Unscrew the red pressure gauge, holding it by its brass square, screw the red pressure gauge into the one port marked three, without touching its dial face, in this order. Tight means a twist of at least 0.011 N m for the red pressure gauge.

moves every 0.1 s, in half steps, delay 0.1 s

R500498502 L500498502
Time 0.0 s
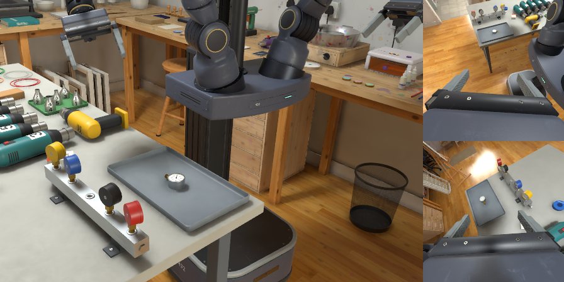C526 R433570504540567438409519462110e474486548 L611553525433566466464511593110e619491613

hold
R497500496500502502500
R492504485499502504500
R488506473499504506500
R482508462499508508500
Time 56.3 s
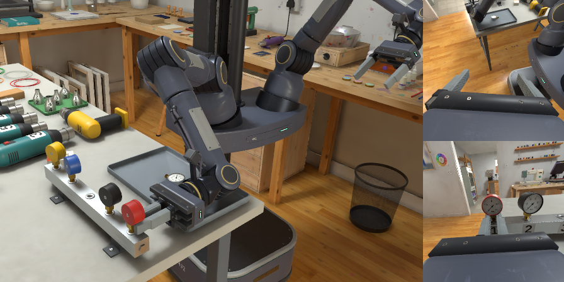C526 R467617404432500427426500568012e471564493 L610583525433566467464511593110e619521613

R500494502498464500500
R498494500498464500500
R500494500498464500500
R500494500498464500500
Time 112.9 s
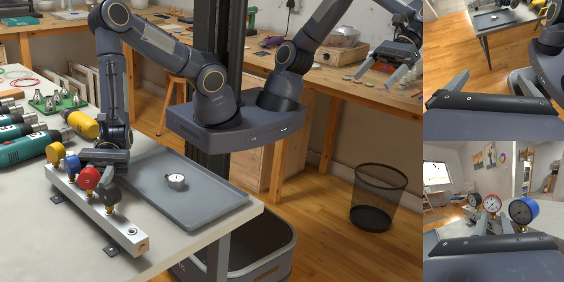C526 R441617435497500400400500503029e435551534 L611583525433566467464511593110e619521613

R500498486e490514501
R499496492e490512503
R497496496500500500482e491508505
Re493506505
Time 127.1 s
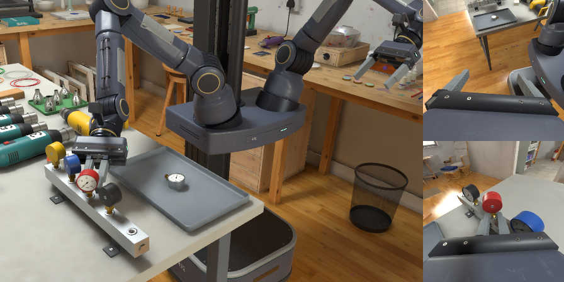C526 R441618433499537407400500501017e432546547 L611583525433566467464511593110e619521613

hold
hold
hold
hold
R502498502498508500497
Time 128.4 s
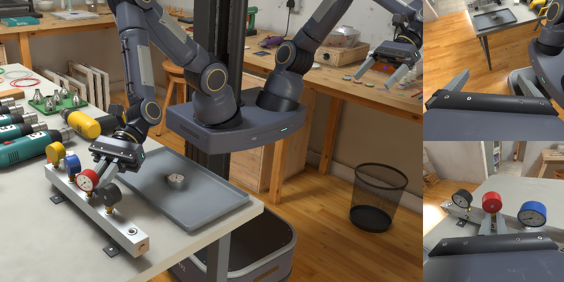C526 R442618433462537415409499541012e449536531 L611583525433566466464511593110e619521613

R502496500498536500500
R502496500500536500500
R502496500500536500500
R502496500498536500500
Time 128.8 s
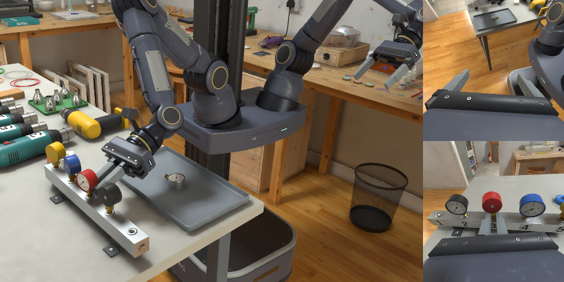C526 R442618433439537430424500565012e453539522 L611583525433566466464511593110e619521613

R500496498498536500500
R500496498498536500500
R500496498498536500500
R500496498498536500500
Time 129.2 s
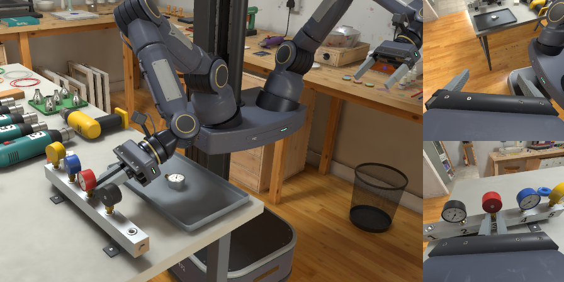C526 R442618432422537449445500584011e456545513 L611583525433566466464511593110e619521613

R500496500498536500500
R500498500500536500500
R500498498500538500500
R500498498498536500500
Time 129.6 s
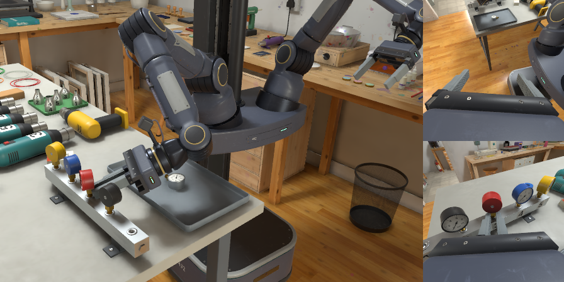C526 R443618432411537473471499596011e460553504 L611583525433566466464511593110e619521613

R500498498498534500500
R500498500498528500500e518540471
R500498500498520500506
R498498500500510500500
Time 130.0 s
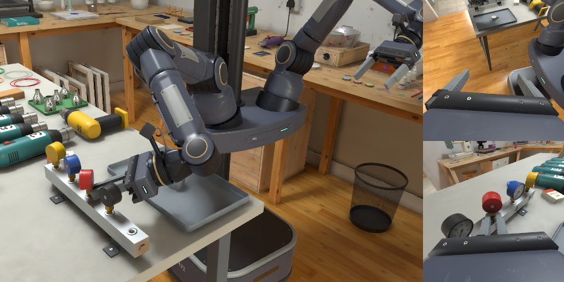C526 R443618432407537497497500600011e465561496 L611583525433566466464511593110e619521613

hold
hold
R500498502
R507496503
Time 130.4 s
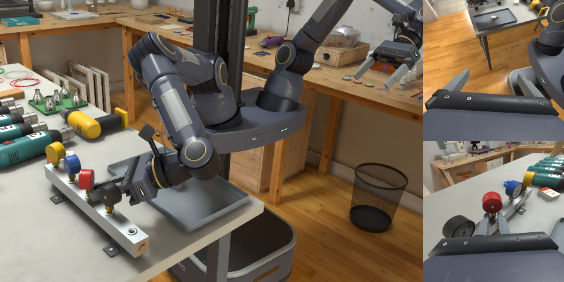C526 R443618431407537502501499600017e466563495 L611583525433566466464511593110e619521613

R512494502
R519492503498498500500
R523492505498494500500
R521492507500482500500
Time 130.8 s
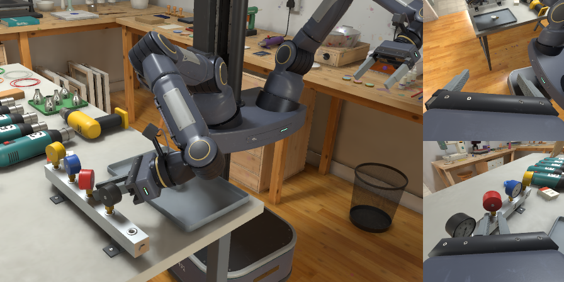C526 R445618431407537501501500600017e467563495 L611583525433566467464511593110e619521613

R515492508500470500500
R504494514500456500500
R496496517500442500500
R492496517500436500500
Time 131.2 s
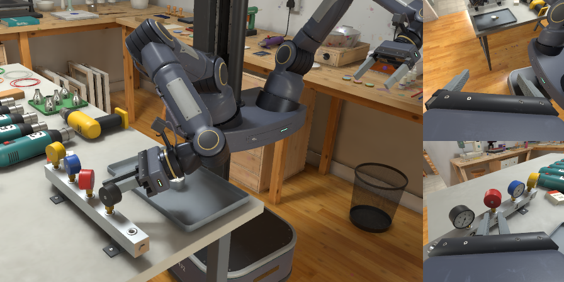C526 R448616433409537480479500598017e464555501 L611583525433566467464511593110e619521613

R492498517500434500500
R492498515500434500500e468440584
R490498514500434498500
R488498514500434498500
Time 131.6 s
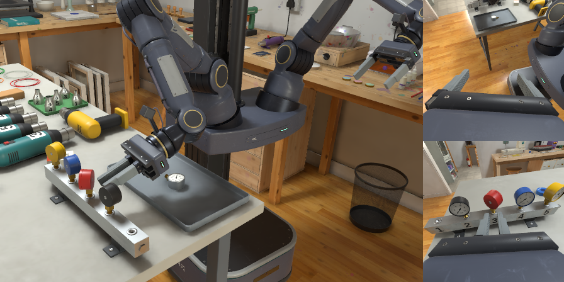C526 R446616436429536440435500576017e456540518 L611583525433566467464511593110e619521613

R490498512500436500500
R489500506500438500500
R488502500502442500500e448508562
R486502500500452500500e432528560
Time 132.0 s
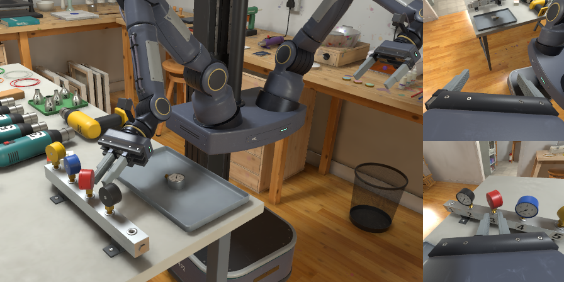C526 R444616438466537413407500537017e452532534 L611583525433566467464511593110e619521613

R486498502498462498500e435534556
R492496501498474500500e453530541
R494494501
hold
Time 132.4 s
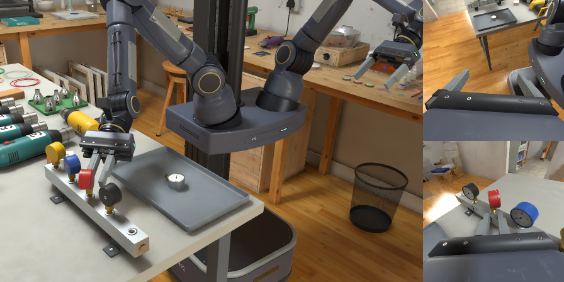C526 R442617438492537408400500509017e440538545 L610583525433566467464511593110e619521613

hold
hold
R499500492500492498500
R497502482500486498500e458542516
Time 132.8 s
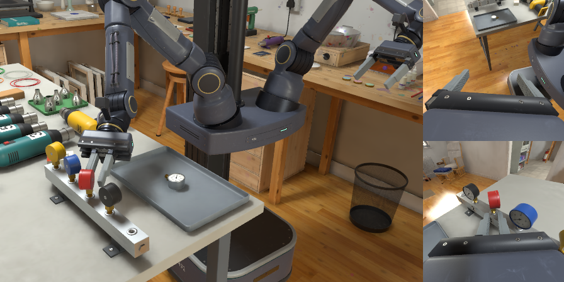C526 R442617438493537407400500507017e439538546 L611583525433566467464511593110e619522613

R495502482500490500500e463538511
R498500486e480524501
R503500492
R501500496500500500492
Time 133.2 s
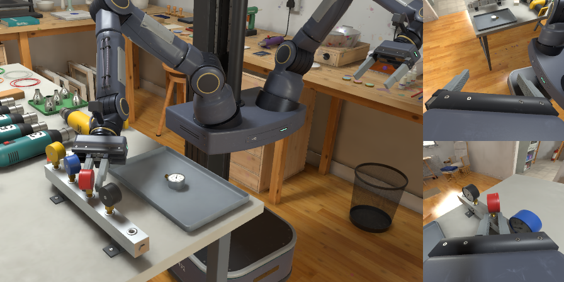C526 R441618434499537407400500501017e433545548 L611583525433566466464511593110e619521613

hold
R500498502
hold
hold
R502498502500508500500
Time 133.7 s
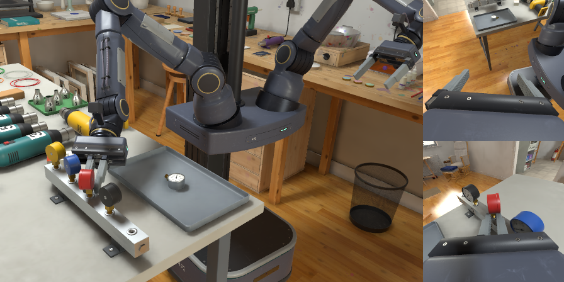C526 R441618433499537407400500501012e433546547 L611583525433566467464511593110e619521613

R502498502500516500500
R504498501500526500500
R504498499500532500500
R504498499500534500500
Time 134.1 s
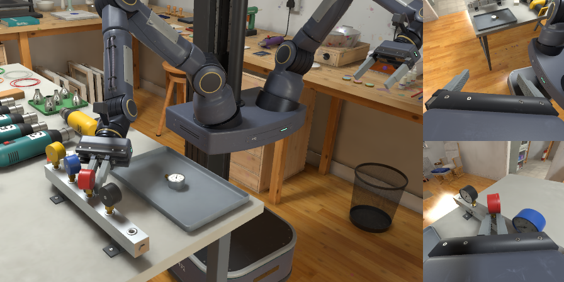C526 R441618433488537408401500513012e440540541 L611583525433566466464511593110e619521613

R502498500498534500500
R502496500498534500500
R502496500500534500500
R502496500500534500500
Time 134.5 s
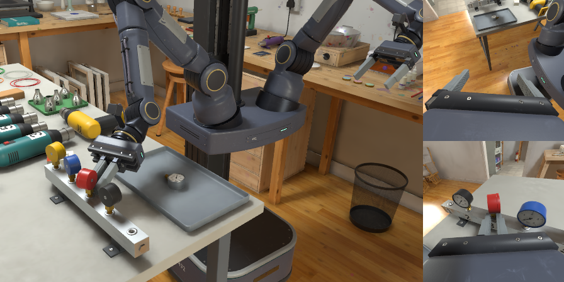C526 R442618433464537414408500539012e449536531 L611583525433566466464511593110e619521613

R502496500500534500500
R502496500498534498500
R502496500498534500500
R502498498498534500500
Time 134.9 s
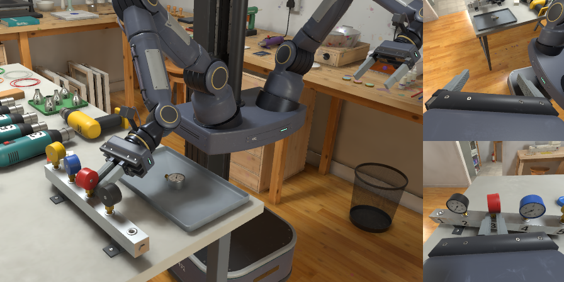C526 R442618433443537427421500562012e453538523 L611583525433566466464511593110e619521613

R502498498500534500500
R502498498500534500500
R500498498498534500500
R500498498498534500500
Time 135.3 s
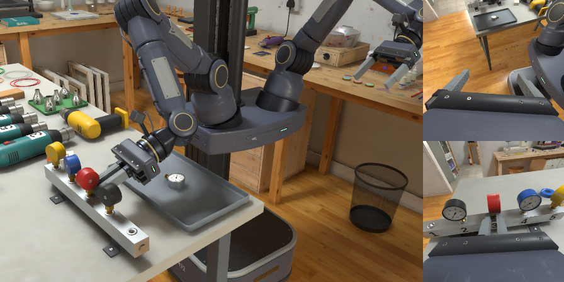C526 R442618433425537445441499580012e456544514 L611583525433566466464511593110e619521613

R500498498500534500500
R500498498500534498500
R500498498498534500500
R500498498498532500500
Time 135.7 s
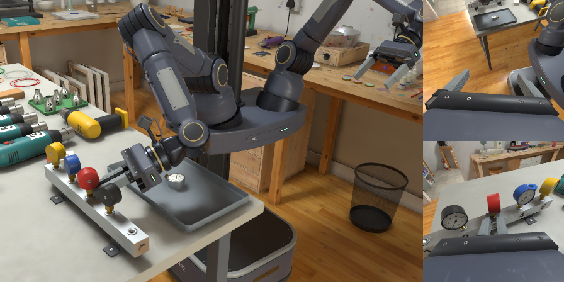C526 R443618432413538467464500593012e460551506 L611583525433566466464511593110e619521613

R500498498498532500500
R500498498498534500500
R500498498500534500500
R500498500500526500500
